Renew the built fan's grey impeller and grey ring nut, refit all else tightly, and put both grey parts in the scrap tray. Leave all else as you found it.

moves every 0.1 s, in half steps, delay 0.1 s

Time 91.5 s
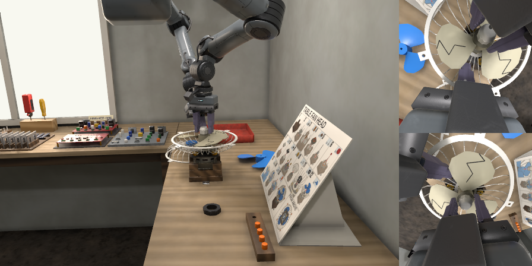C515 R501577532499600500584500446042e543486476 L502586549517587453406500467000e477477641

R499500502500538500500
R500500500500512500461
hold
hold
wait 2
R500500500500452500500
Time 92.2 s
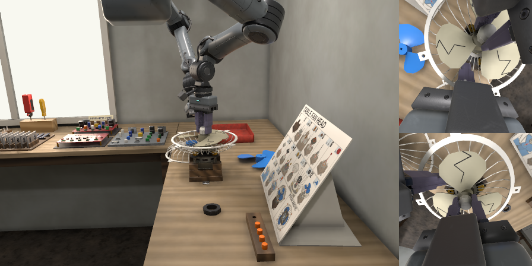C515 R501578532500600500574501433030e543488475 L502586550517587453406500467000e477477641

R500500500500404500500
R500500500500388500500e513460520
R500500500500388500500
R500500500500386500500
R500500500502386499500
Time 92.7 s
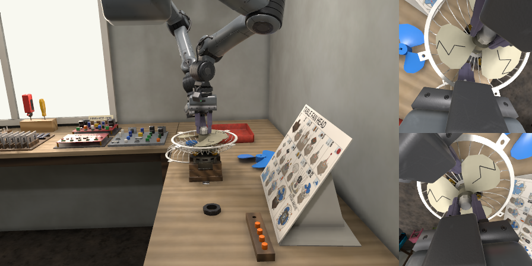C515 R502578532499600500599501515030e545479481 L502586550517587453406500467000e477477641

R500500500502386499500e503478513
R500500500500386500500e501494502
R500500500500386500500e501496502
R500500500500386500500e500500500
R500500500502386501500e501502498
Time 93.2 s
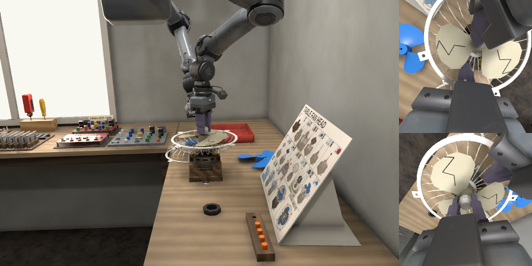C515 R502577532500600500533500594030e545476483 L502586549517587453406500467000e477477641

R500500500502386501500e500498500
R500500500500386500500e500500500
R499500502500386500500e500502500
R499500502500386500500e501502498
R500500500502386501500e501500498
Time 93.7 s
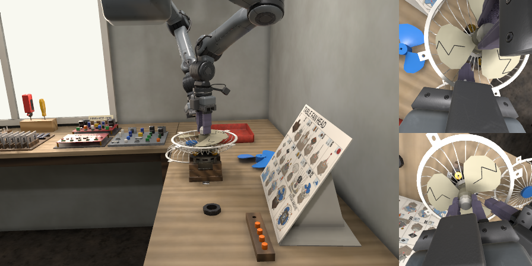C515 R502577532500600500432500574030e545476483 L502586550517587453406500467000e477477641

R500500500502386501500e501500498
R500500500500386500500e501502498
R500500500500386500500e500500500
R500500500500386500500e502496501
R500500500500386500500e501502496
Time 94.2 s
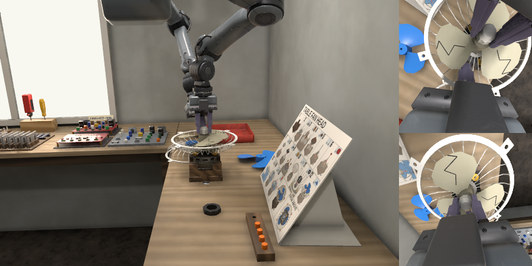C515 R502577532500600500403500475030e545476483 L502586549517587453406500467000e477477641

R500500500500386500500e501500498
R500500500500386500500e502496501
R500500500500386500500e501504496
R500500500500386500500
R500498500500394500500e502476515
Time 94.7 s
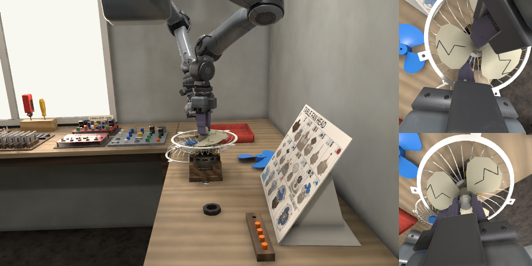C515 R501577532500600500476500403030e546475483 L502586550517587453406500467000e477477641

R500498500500434500500
R500498500
R500496500
R500496500500500500500
R500496500
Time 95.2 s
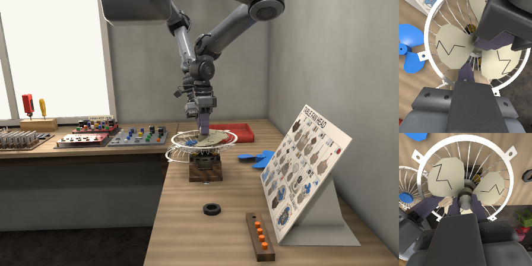C515 R502577532500600500516500401030e546472485 L502586549517587453406500467000e477477641

hold
hold
hold
R500490500 L499490504
R501478498 L498480508
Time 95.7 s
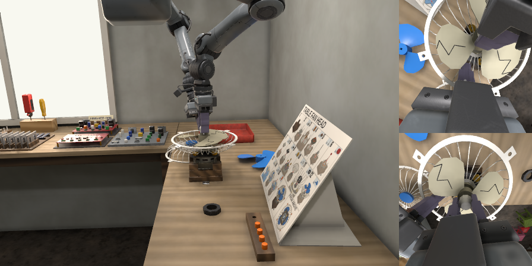C515 R502576532500600500516500401030e546472485 L501585550517587453406500467000e477476641

R504470485500506500500 L497474512
R509472465499514502500 L496468509500502500500
R518482441500524500500 L495466505504508501500
R525490422500534500500 L497466495510518503540
R529498406500540500500 L496470470523538506540
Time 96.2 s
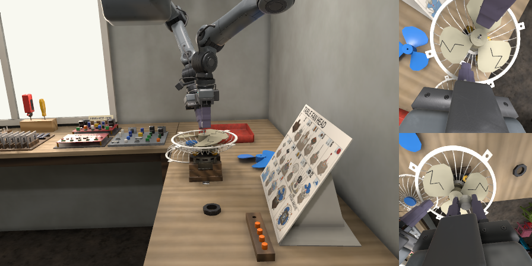C515 R505570520500600501498501400030e553468473 L500576552513588455404501473000e475471644

R531500398498542499500 L497474448535558507540
R530500400498540499500 L505478443539566502540
R526500410500538500500 L505482448538564498540
R523502411499538502500 L504488452537560493536
R528502402499542502500 L506492452536556489500
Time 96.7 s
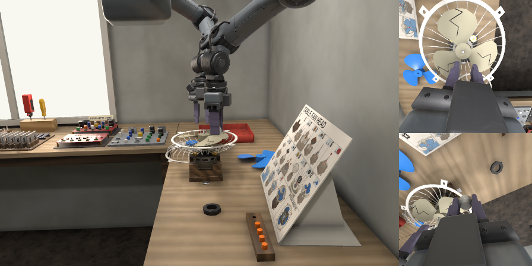C515 R513570494500600500461500408030e558467445 L501571538496599485404500529044e514475618

R530502394500544500500 L507498458528546489500
R530502392500544500500 L505506472516528494500
R529502398500544500500e456494346 L501510490509514498500
R531500398500544500500e435496344 L501508498
R530502392498546499500e418494346 L498506499
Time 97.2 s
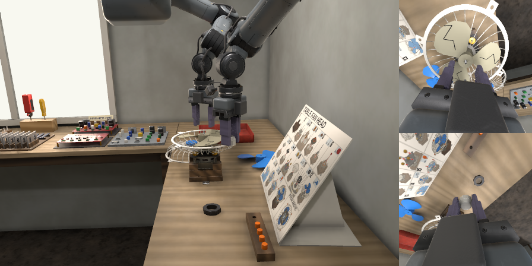C515 R521570465499600500427500432030e549464405 L502572532500600500414500551051e526477597

R530502392498546499500e410484363
R530502394500544500500
R532500395501544498500
R530500402500542500500
R524502417500536500500
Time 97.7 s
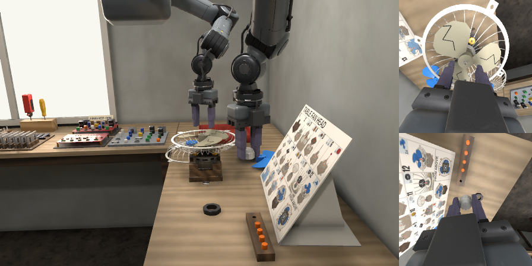C515 R530570436499600500405499468030e524458375 L502572532499600500414500551051e526477597

R518500439498526499500 L502500501
R513500458498518499500
R509500475500510500500
R504500486500506500500
R502500494
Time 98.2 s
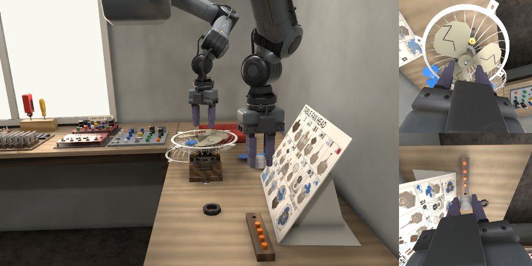C515 R533570426499600500401499484030e515455369 L502572532499600500414499551051e526477597

hold
hold
hold
L503508505
L504518509501502498500
L503528511
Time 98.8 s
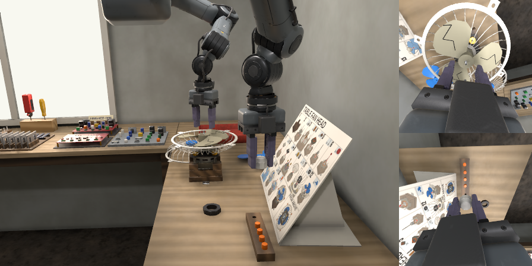C515 R533570426500600500401499484030e515455369 L502574533500600500414500552051e525478598

L502534507500502500500
L501530502
L501522502
L500514500
L500508500
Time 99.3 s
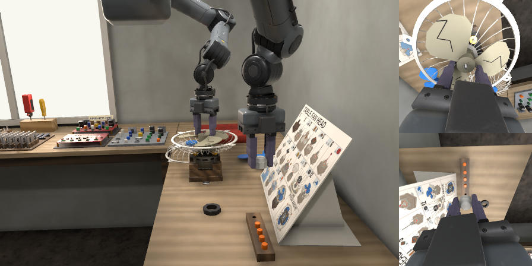C515 R533570426499600500401499484030e515455369 L503581534500600501415500552051e523481599

hold
hold
hold
L500500500498500499460
L500500500498500499460
L500500500500500500460
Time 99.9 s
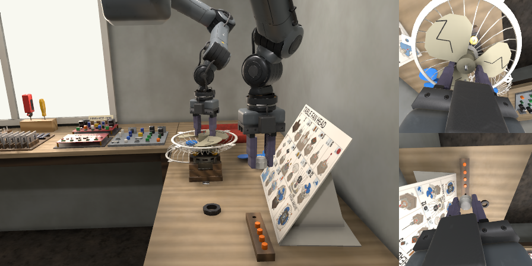C515 R533570426499600500401499484030e515455369 L503581534500600500415500552050e523482600

hold
L500500500500500500490
L500500500500500500490
L500494500500500500490
L500484500
L500476500
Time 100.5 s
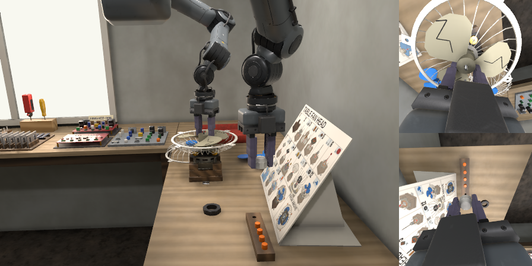C515 R533570426499600500401499484030e515455369 L503580534500600500415500552041e523481599

L500470500
L500466500e514476495
L500464500
L501466504
L503470513
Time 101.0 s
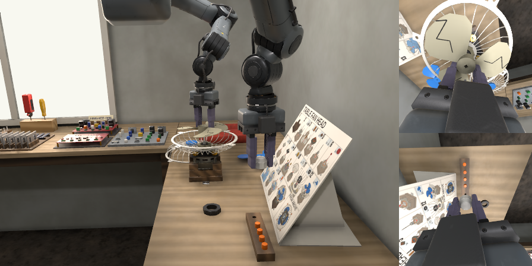C515 R533570426499600500401499484030e515455369 L503572534500600500415500552041e526475599

L508480531
L512492555
L516504574500498500500
L522514589
L524518597500498500500
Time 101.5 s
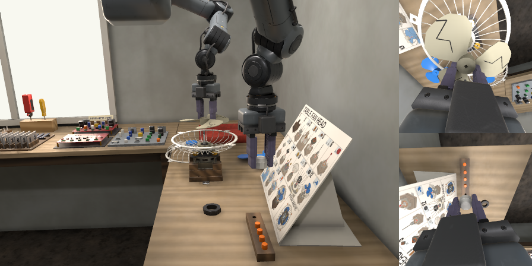C515 R533570426499600500401499484030e515455369 L506569548500600500414500552041e517469617

L523518601e425470588
L523518601500498500500e426468576
L525520600e425474565
L525520600500498500500
L524520599e423488548
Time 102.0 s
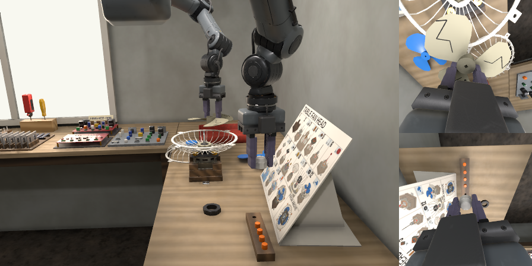C515 R533570426499600500401499484030e515455369 L513574575500600500414500550041e496462637

L525522600501498498500e428494539
L523524601
L524526599500498500500
L526526598
L526526598501498498500
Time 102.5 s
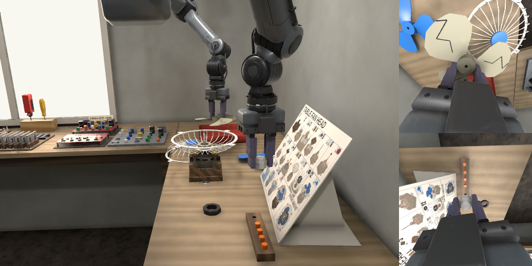C515 R533570426499600500401499484030e515455369 L519581603500600500413500549041e482461644

L524526599501498498500
L522528599500498500500e498498501
L526528598500498500500
L528526598
L524526599500498500500e506522493
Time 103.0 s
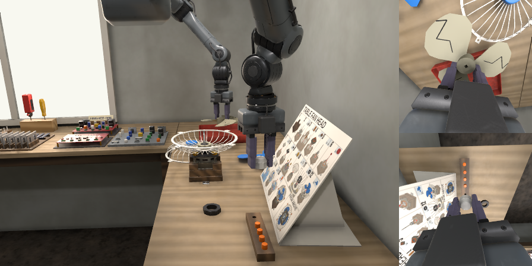C515 R533570426500600500401499484030e515455369 L526589630500600499412501547041e481461644

L522526597
L521528592502496501500
L520526582
L518526567
L512524549501500498500
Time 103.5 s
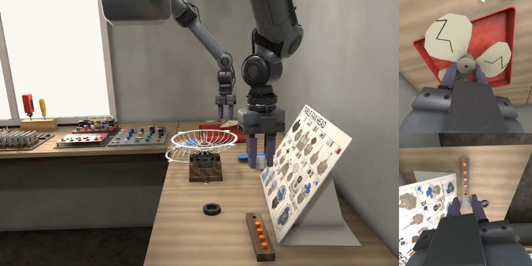C515 R533570426500600500401500484030e515455369 L532596655500600499411500545041e487469640

L507520529
L502516515
L501510504
L500506500
L500502500
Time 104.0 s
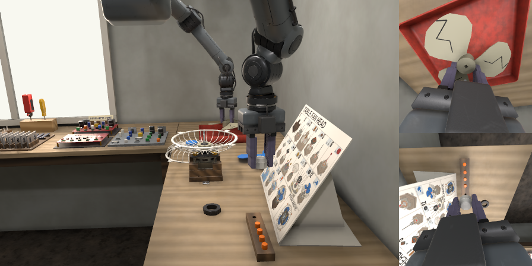C515 R533570426499600500401499484030e515455369 L533601660501600499411501545041e489473637

hold
hold
L502506507
L505514514501498502500
L505524512
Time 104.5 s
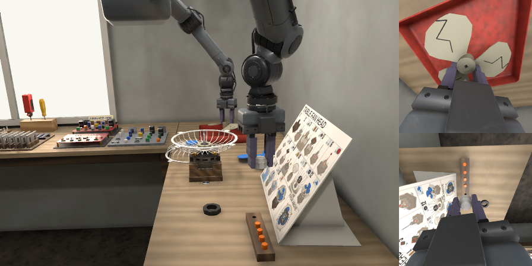C515 R533570426499600500401499484030e515455369 L533603662500600500411500545041e491476635

L503534505
L499538502
L499538502
L501530502
L500520500
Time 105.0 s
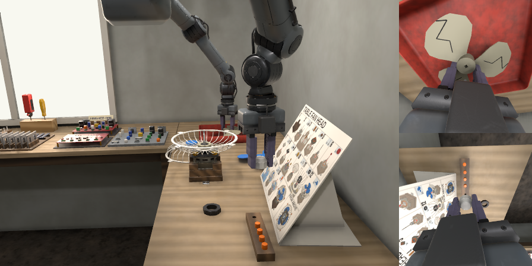C515 R533570426499600500401499484030e515455369 L534612663499600500410500545041e495486627

L500512500
L500508500
hold
hold
L500502500500500500510
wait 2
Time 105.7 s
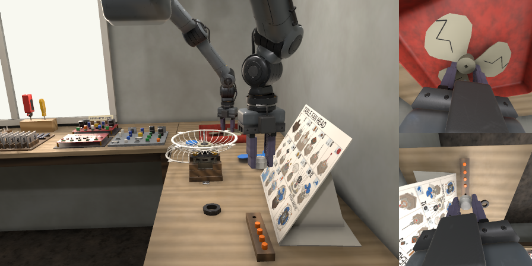C515 R533570426499600500401499484030e515455369 L534614663500600500410500545041e496489625

hold
hold
L500500500
L500498500
L500488500
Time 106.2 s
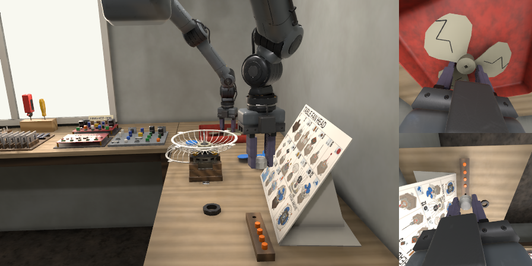C515 R533570426499600500401499484030e515455369 L534614663500600500410500545051e496489625

L499478498500502500500
L497470489500512500500
L492468469500524500513
L487468447500538500500
L481470429500550500500
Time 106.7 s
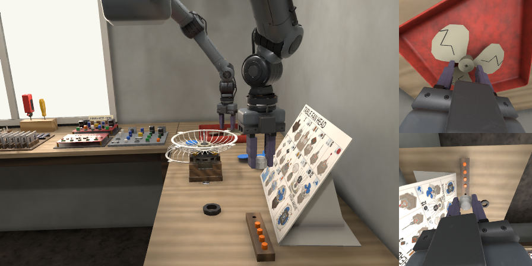C515 R533570426499600500401499484030e515455369 L532606656500600501420499560051e491476635

L477470413500558500500
L475472405498564499500e471466525
L475472400498568501500e470478519
L475472400499570502500
L476470401500570500500
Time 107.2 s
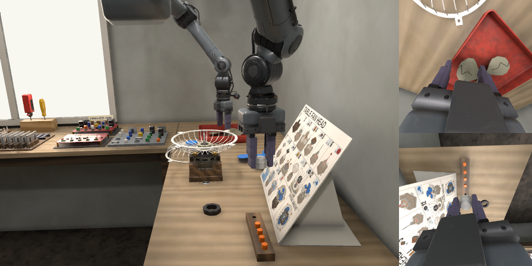C515 R533570426499600500401499484030e515455369 L526598631500600501469499595064e484467642

L476470403498570499500e492492506
L476472403498570501500e497494503
L474472402499568502500
L476472401500568500500
L476472401500570500500
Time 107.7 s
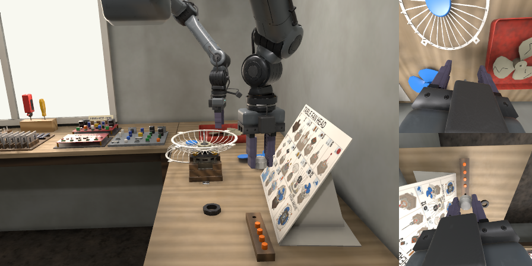C515 R533570426500600500401499484030e515455369 L519590604501600501534499594064e485465642

L474472402499570502500e526510486
L476470403499568502500e532514481
L476472403500568500500
L476474403500568500500
L475476400499570502500
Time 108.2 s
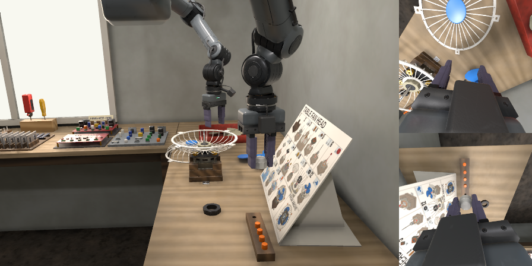C515 R533570426499600500401499484030e515455369 L512582577501600501585499553064e497468635

L475478398499570502500
L477482399500570500500
L475484400500570500500e580518416
L474486402499570502500e576516406
L475486405499568502500e568516400
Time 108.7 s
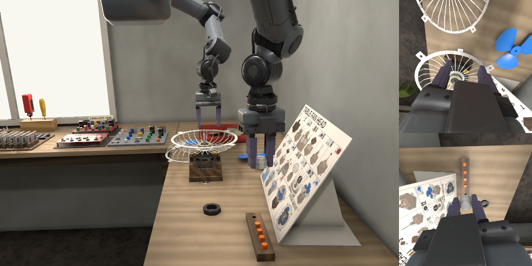C515 R533570426499600500401499484030e515455369 L505577549500600500599500487064e518473614

L478490418500558500500e553516408
L484492434500546500500e539510423
L489494456500532500500e526504447
L493496471500520500500
L495498486499510502500
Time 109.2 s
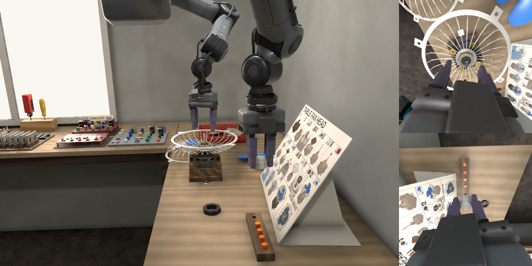C515 R533570426499600500401499484030e515455369 L501575533501600500587500450064e528475595

L498498491499504502500
L501498498500502500500
hold
L500500500
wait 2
L502510501500506500500
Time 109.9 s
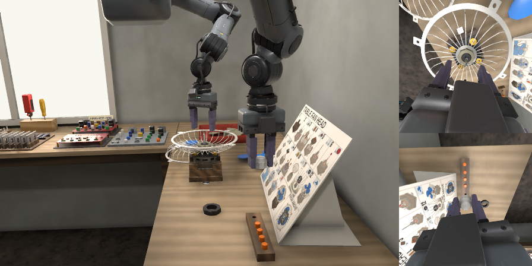C515 R533570426499600500401499484030e515455369 L501575532500600500585500448064e528475594

L502524501500514500500
L502536501500524500500
L502544499500530500500
L502548499498524499500
L502546501498516499500
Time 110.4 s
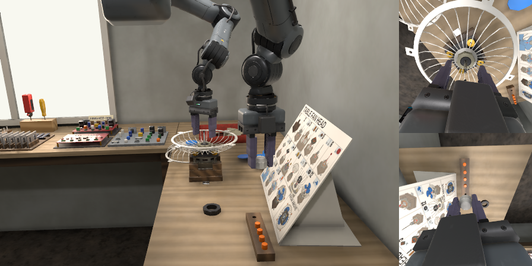C515 R533570426499600500401499484030e515455369 L502583532500600500574500433064e527479593

L499534502500510500500
L500524500
L501514498
L500506500
L500502500
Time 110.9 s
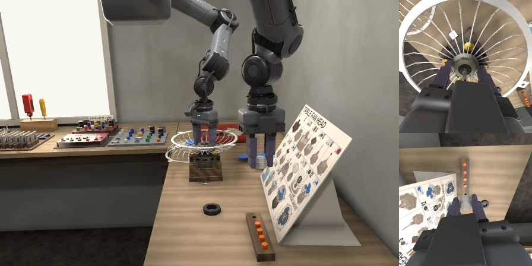C515 R533570426499600500401499484030e515455369 L502591532500600500570500428064e526482592

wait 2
L500500500500500500460
L500500500500500500460
L500500500500500500460
hold
L500500500500500500460
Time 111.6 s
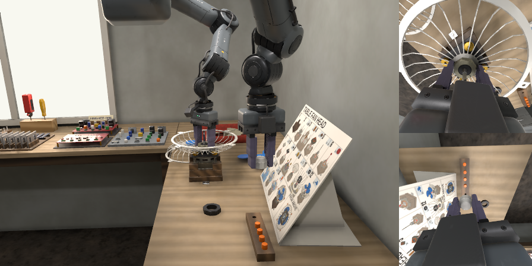C515 R533570426499600500401499484030e515455369 L502591532500600500570500428052e526482592

L500500500500500500490
L500500500500496500490
L500500500500486500490
L499500502500472500500
L499500502500456500500
L499500502500442500500
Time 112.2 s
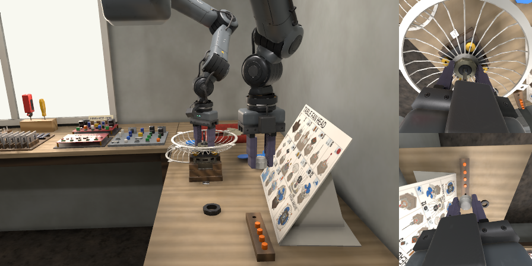C515 R533570425499600500401499484030e515455369 L502591532500600500579500439051e524484594

L500500500500428500500
L500498500500414500500
L500498500500400500500
L500498500500388500500
L500498500500384500500
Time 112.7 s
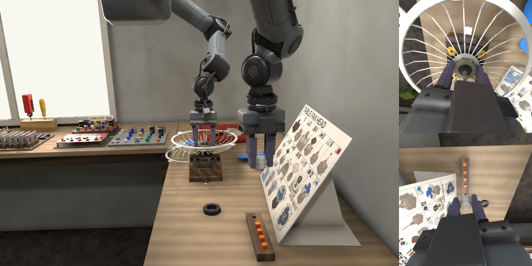C515 R533570426499600500401499484030e515455369 L502591532500600500599500514051e516492600

L500498500500382500500
L500498500500382500500
L500498500500382500500
L502498501500382500500
L502500501500382500500
